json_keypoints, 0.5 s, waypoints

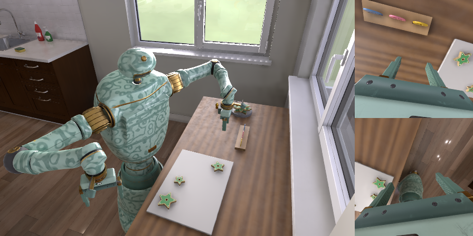R 363 -396 222, 0 -1 -100, -50 -86 1, 110. L 374 374 135, 1 1 -100, 38 -92 -1, 65. Base. Camera 955 -594 943, -58 58 -56, 72 69 -4
{"right": {"points": [363.8, -395.1, 341.7, 396.1, -339.8, 221.2, 330.7, -452.2, 222.2]}, "left": {"points": [373.2, 372.4, 255.2, 390.2, 335.1, 134.8, 357.9, 413.2, 135.7]}, "base": [0.0, 0.0, 0.000]}

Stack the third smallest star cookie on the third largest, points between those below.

{"right": {"points": [363.8, -395.3, 341.6, 396.1, -339.8, 221.2, 330.7, -452.2, 222.1]}, "left": {"points": [404.1, 167.8, 254.2, 408.4, 125.4, 134.3, 401.6, 209.7, 134.1]}}
